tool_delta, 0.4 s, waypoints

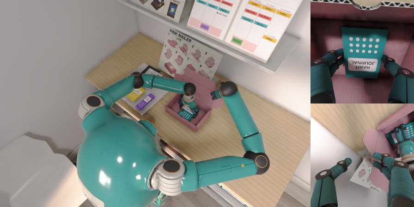R 267 936 653, 13 84 52, -95 25 -17, 50, tips 0 -34 145, 12 33 147, -12 33 147. L 98 1171 688, 0 100 0, -75 1 66, 85, tips 0 53 146, 12 -49 147, -12 -49 147. Base. Camera 1190, -8 84 54, 100 9 0

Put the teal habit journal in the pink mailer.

R500500500500500500501t500500500i500500500m500500500 L500500500500500500511t500506500i500494500m500494500 B500500500
